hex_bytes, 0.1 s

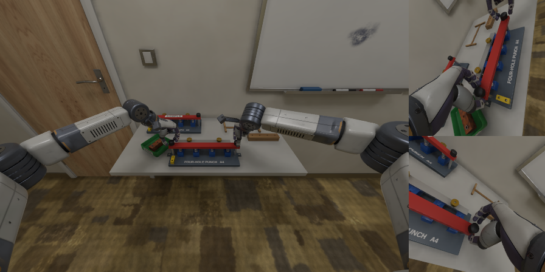R 156 430 510, 1 100 0, 9 0 100, 35, tips 15 22 125, 24 72 125, 6 72 125, -10 41 65, -21 39 59. L -159 433 511, -1 100 0, -71 -1 -70, 35, tips 15 -22 124, 24 -71 125, 6 -72 125, -10 -41 66, -21 -40 58. Base. Head 0 38. Camera 529, 0 62 79, 100 0 0

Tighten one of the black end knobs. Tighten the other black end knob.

80080A7FC7F07F8600A168008008008008008008008008008008008008008008008037FB8038087FB611A34800800800800800800800800800800800800800800800800800800800800
